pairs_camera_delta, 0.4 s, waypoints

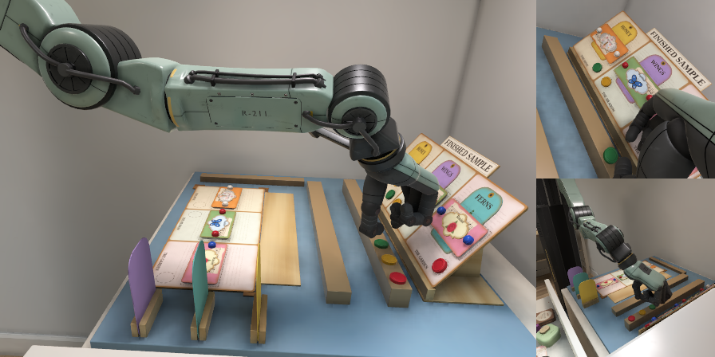R 199 90 601, -2 92 39, 86 -18 48, 13, tips 22 33 129, 23 79 131, 8 52 89, -13 48 80. Camera 378, 4 -93 -37

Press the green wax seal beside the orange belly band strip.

position x=+3 y=+2 z=+1 rotation rx=-0.1 ry=+0.4 rz=-0.5 grip=+1 thumb thumb_x=+0 thumb_y=+0 thumb_z=+0 index index_x=+0 index_y=+0 index_z=-1 middle middle_x=+0 middle_y=+0 middle_z=-1 ring ring_x=+0 ring_y=+0 ring_z=-1
